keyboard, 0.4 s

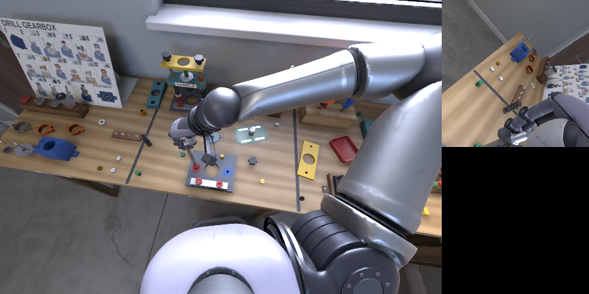R -95 421 219, -1 100 0, -96 -1 27, 3, tips 13 31 104, 20 45 105, 5 48 105, -9 36 48. Base. Head -6 63. Camera 617, 0 89 45, 100 0 0

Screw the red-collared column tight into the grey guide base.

> r2 x3 thumb 0 -1 1 middle 0 1 1 ring 0 -1 1
